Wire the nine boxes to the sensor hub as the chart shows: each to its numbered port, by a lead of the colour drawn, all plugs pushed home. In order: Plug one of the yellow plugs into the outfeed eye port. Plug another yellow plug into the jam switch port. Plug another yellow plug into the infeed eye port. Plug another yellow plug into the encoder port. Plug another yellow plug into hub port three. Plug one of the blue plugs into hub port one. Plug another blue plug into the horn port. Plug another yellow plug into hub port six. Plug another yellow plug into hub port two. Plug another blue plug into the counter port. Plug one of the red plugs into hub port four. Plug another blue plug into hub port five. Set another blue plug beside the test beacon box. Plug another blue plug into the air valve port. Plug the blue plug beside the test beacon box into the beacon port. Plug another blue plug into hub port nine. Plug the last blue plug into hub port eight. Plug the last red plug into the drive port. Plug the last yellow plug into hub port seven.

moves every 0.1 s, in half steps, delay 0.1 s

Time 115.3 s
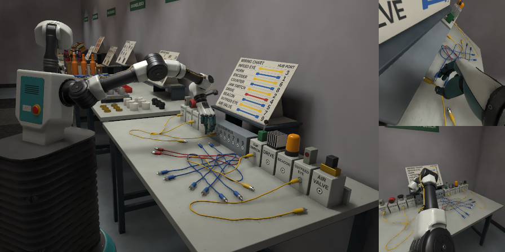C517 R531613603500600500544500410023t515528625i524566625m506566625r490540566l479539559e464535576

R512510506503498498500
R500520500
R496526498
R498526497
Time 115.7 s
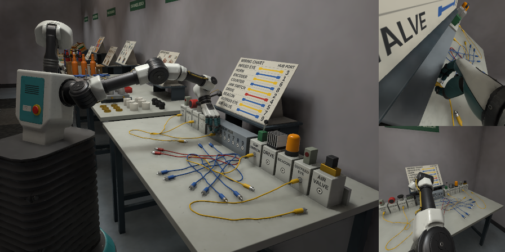C517 R536616606501600501545501411023t515528625i524566625m506566625r490540566l479539559e464539580

R496514498
R496502498
hold
hold
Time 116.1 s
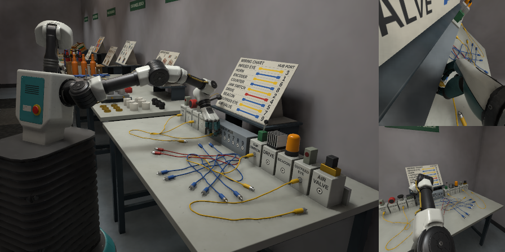C517 R536620605501600501545501411023t515528625i524566625m506566625r490540566l479539559e465541581

hold
Rt500506499i500496500m500495500
hold
Rt500505500i500495500m500495500
Rt500499500i500495500m500495500
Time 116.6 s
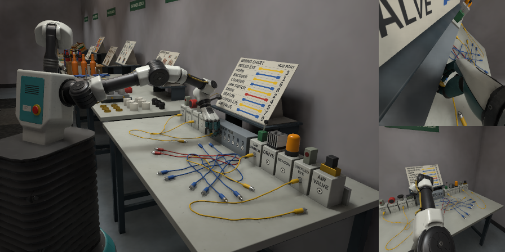C517 R536620605501600501545501411015t515532624i524563625m506562625r490540566l479539559e465541581

Ri500495500m500495500
Ri500495500m499500500
Rt500501500i500499500m500499500
Rt500510498i499497499m500496498r500500499
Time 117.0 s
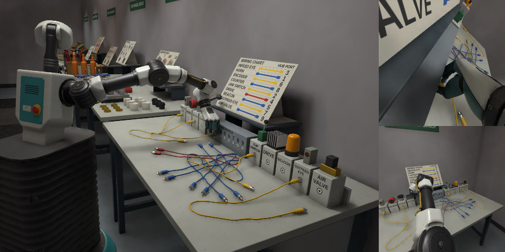C517 R536620605501600501545501411013t515530624i524558626m506559625r490540566l479539559e465541581

Rt501518494i498494497m500492496r500500497l500500497
Rt502522492i498490496m499490495l501500497
Rr500500497
R496496498r500500497l501501498
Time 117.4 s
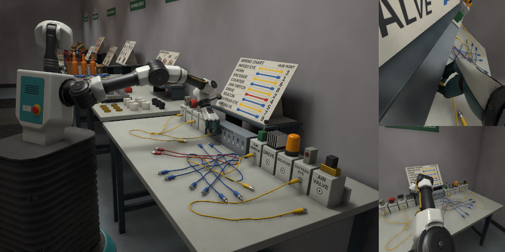C517 R536620606501600501545501411009t515533624i524558625m506557625r490540563l479539557e465541581

Rl500500498
Rm500490496r500500497l500500498
Rl500500498
R496494498r500501497l500501498
hold
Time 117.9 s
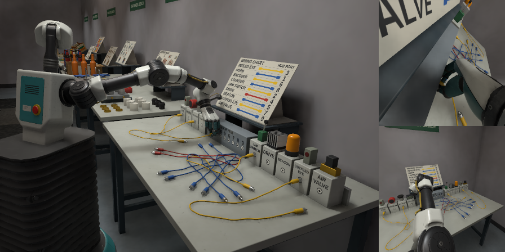C517 R536620605501600501545501411009t515533624i524558625m506557625r490540559l479540554e465541581

hold
Rr499501499l500501499
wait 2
R496494498r500501499l500500499
hold
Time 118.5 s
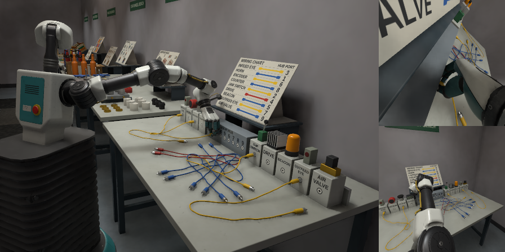C517 R536620605501600501545501411009t515533624i524558625m507557625r490542557l478542552e465541581

hold
hold
R500494500t502524490i497488495m499488494r500501500
R505494504t502525490
R508494504t503526490i497487495m499487494
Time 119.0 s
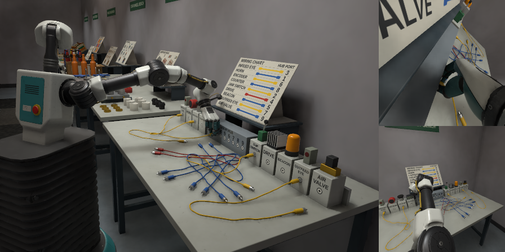C517 R536620605501600501545501411009t515533624i524558625m507557625r490543556l478541551e465541581

R510494508
hold
hold
hold
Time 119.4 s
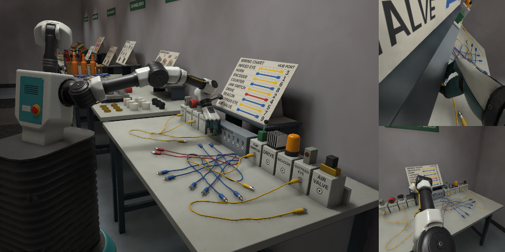C517 R537620606500600501545500411008t513533624i523557625m507557625r490543556l478541551e465543583

hold
R500496503t507526489
R496496501502500496500
R492494499
R490494497t506526490m498486493
hold
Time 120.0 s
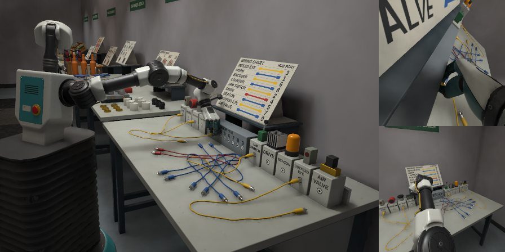C517 R537620606502600501545500411008t514534624i523557625m508557625r490543556l478541551e465542582

hold
hold
R493496497
Rt503520493i499490497m498490495
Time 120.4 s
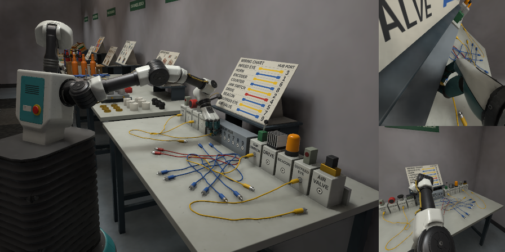C517 R536620606502600502545501411008t516533624i523557625m508557625r490543556l478541551e465541581

Rt501507498i500497499m499496499
Rt500499500i500501500m500501500
Rt500497500i499503500m501503500
Rt500496500i500505500m501505500
Rt499494500i500507500m500508500r500498503l501499504
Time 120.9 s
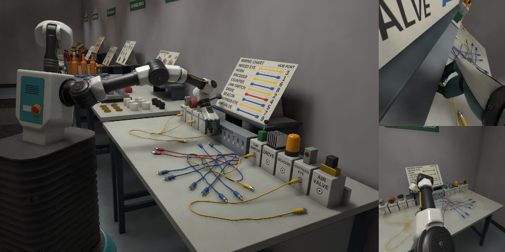C517 R536620606502600502545501411013t516531624i523559626m508559625r490543556l478541551e465541581

R497496500t499497500i500505500m499506500r500499503l500499503
Rm498503500r500498506l501498506
Rt500501500r500500504l500500503
Rr500500504l500500503
